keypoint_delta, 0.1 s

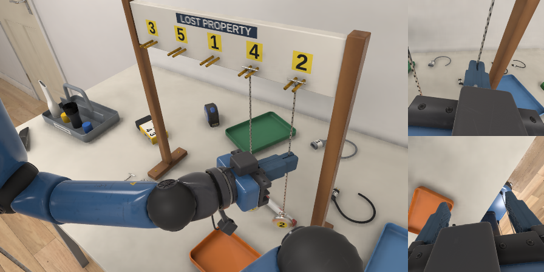R 78 506 144, 0 100 0, -8 0 -100, 94. L 112 398 399, 89 10 44, 44 0 -90, 1. Base. Camera 638, -6 63 78, 99 10 0

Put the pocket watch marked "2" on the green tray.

R500500500 L496495494498501504502501496 B500500500
